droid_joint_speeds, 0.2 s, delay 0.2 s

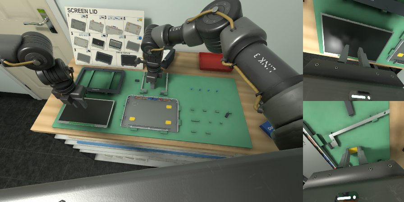R joints 91 -1 -127 64 -57 16 -90, 599 -79 24, 0 0 -100, 93 -36 0, 23. L joints 97 36 -116 111 -68 -2 -31, 479 263 84, 0 0 -100, -23 -97 0, 28. Torso joints 806. Base. Head -7 58. Camera 119 -9 628, 53 -7 -85, -13 -99 0

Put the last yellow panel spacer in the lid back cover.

[0.17, 0.06, 0.12, 0.20, -0.13, 0.01, 0.15, 0.84, 0.00, 0.00, 0.00, 0.01, 0.00, 0.00, 0.00, 0.74, -0.001, 0.000, 0.000, 0.00, 0.00, 0.00]
